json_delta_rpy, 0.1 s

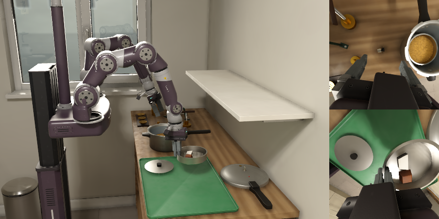R 452 -203 974, 7 -5 -100, 90 -43 8, 7. L 447 328 1011, 36 -14 -92, -36 -93 0, 94. Base. Camera 174 -1520 1601, 16 94 -29, 99 -16 0

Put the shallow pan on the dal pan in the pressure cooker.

{"right": {"position": {"x": -3.2, "y": 20.4, "z": 4.6}, "grip": 0.00}}
